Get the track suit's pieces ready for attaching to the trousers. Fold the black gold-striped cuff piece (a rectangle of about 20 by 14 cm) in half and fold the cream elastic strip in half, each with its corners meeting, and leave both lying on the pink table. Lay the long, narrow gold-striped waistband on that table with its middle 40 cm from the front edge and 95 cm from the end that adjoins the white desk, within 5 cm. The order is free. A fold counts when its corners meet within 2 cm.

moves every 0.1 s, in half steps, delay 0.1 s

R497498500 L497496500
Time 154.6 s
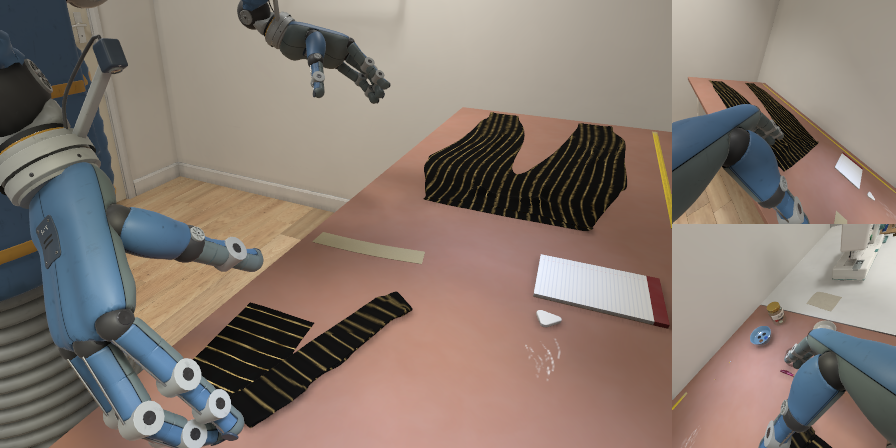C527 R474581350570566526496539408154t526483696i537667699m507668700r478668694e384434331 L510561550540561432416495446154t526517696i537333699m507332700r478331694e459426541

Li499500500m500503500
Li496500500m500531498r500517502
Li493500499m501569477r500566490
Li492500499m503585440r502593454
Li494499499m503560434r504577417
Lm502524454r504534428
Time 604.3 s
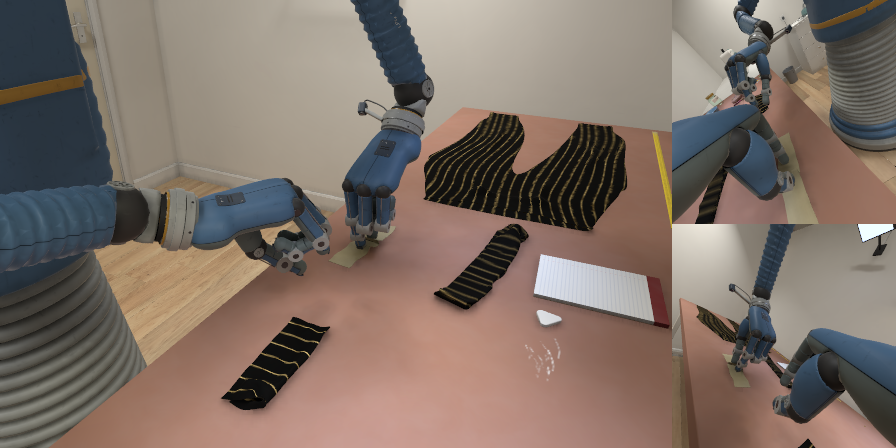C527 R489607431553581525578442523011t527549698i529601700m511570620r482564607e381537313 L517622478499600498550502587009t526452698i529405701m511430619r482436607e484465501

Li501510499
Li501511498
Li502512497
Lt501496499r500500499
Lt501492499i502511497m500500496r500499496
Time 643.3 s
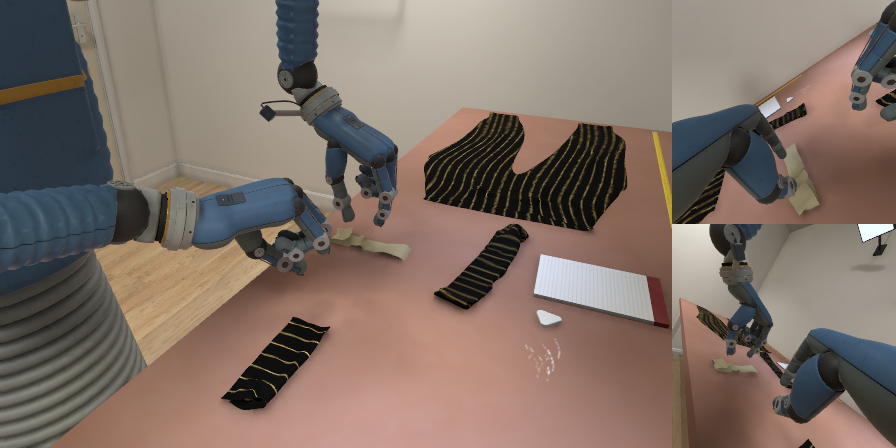C527 R489607432553581525578442523011t527549698i529601700m511570620r482564607e381537313 L514611480506600496412508547025t526461698i528390699m511430620r482436607e473441497

L457514524517500530500
L465516519515500525500
L475522512
L481526506
L484530504
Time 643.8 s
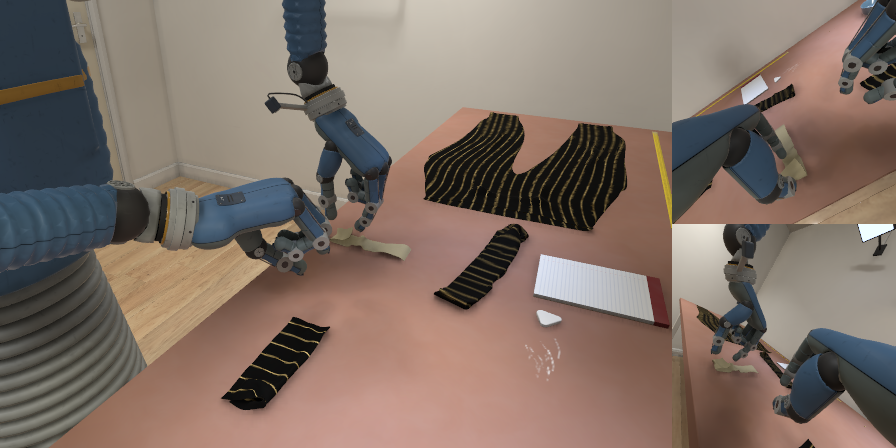C527 R489607432553581525578442523011t527549698i529601700m511570620r482564607e381537313 L506615485488599505412487546025t526461698i528390699m511430620r482436607e472438497

L484528504
L477520508
L471510510
L464502514
L461500514
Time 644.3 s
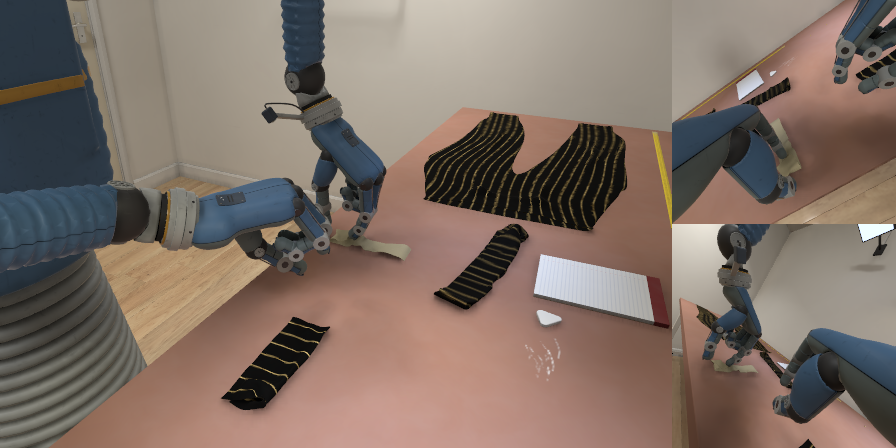C527 R489607432553581525578442523011t527549698i529601700m511570620r482564607e381537313 L503620486486599507413485546025t526461698i528390699m511430620r482436607e474443495

L460498515
L461498517
L461498517
L461498517
L461498514
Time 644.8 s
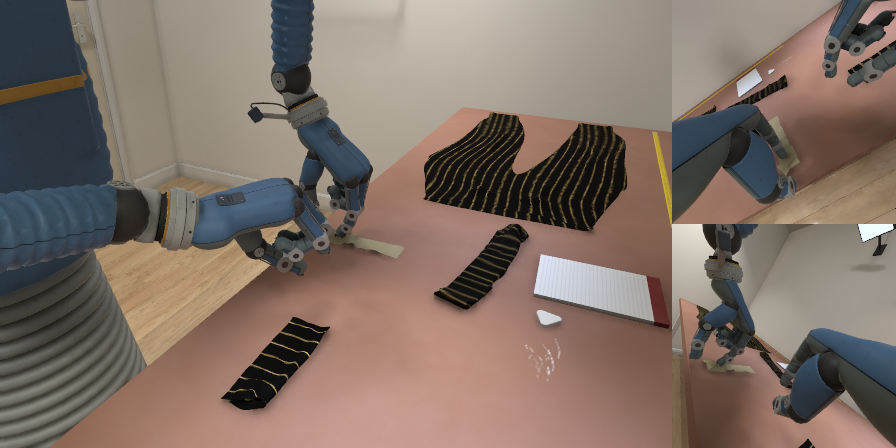C527 R489607432553581525578442523011t527549698i529601700m511570620r482564607e381537313 L497621489487599507413485546025t526461698i528390699m511430620r482436607e474443494

L464498514
L473498509
hold
hold
hold
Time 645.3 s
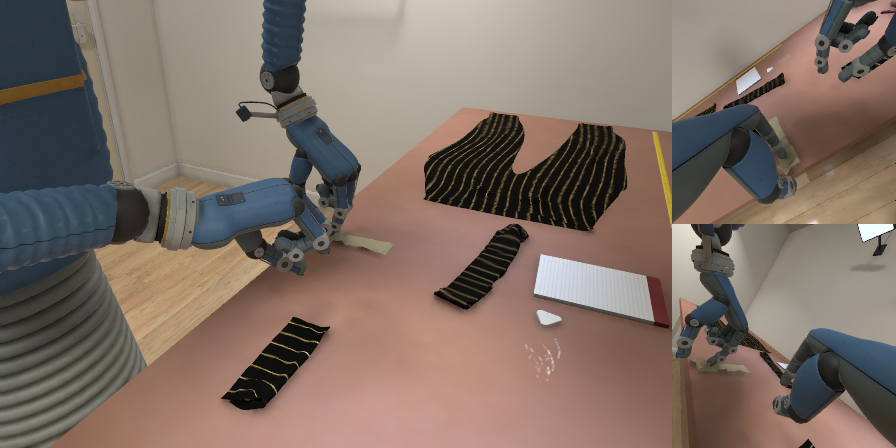C527 R489607432553581525578442523011t527549698i529601700m511570620r482564607e381537313 L491621492487599507413485546025t526461698i528390699m511430620r482436607e474444495

hold
hold
R510496510501496501500
R526498522504494502500
R549498541506488503500
R569500556507484502500e546500553
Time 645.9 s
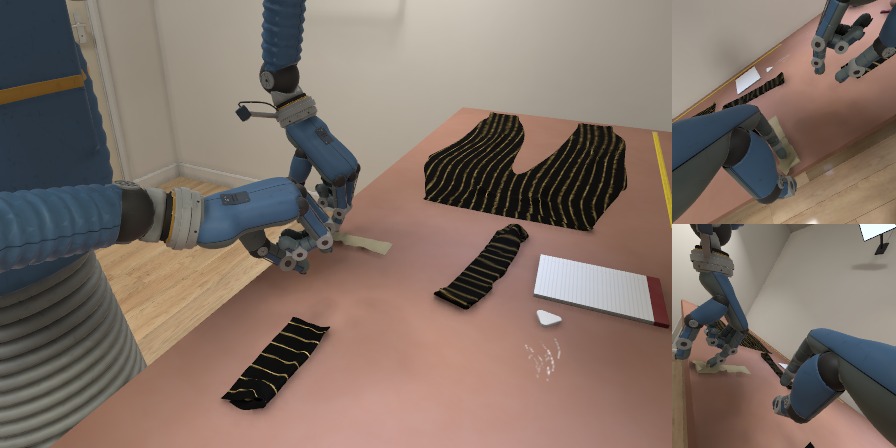C527 R491607433552581527578442524011t527549698i529601700m511570620r482564607e382537313 L490621492486599507413485546025t526461698i528390699m511430620r482436607e474444495

R581498567508482503500e553502563
R586498573510480502500e554510573
R589496576511480503500e552514580
R590496577511482503500e550520587
R590496577510482502500
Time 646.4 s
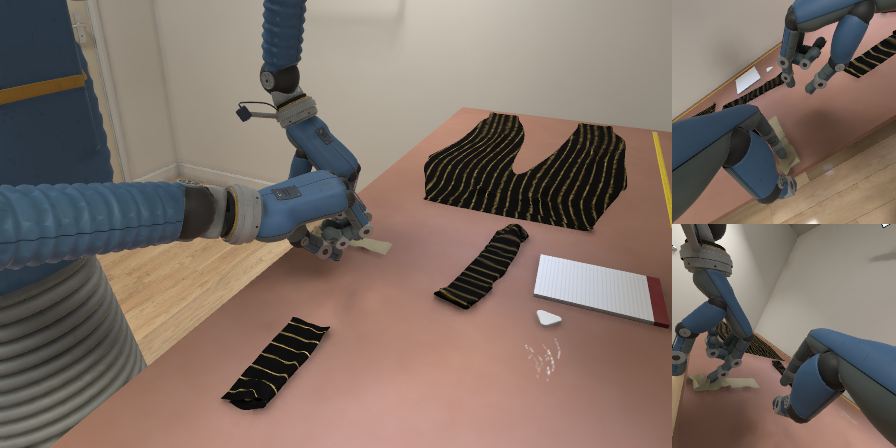C527 R504608445546581536577443530011t527549698i529601700m511570620r482564607e391536324 L490621492486599507413485546025t526461698i528390699m511430620r482436607e474444494

R589498576510482502500 L497496500
R581502572511484500500
R568508568510486499500
R550514560507492499500
R536522554
